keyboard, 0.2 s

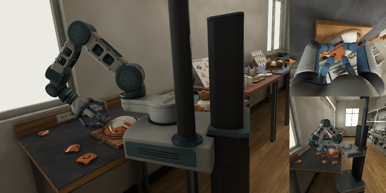R -235 295 896, 73 69 -1, 67 -71 23, 40, tips 0 -29 156, 32 0 157, 0 31 156, -31 0 157. Base. Camera 371, -2 22 98, 99 11 0

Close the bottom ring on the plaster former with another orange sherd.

> d1 f4 s1 i1 x15
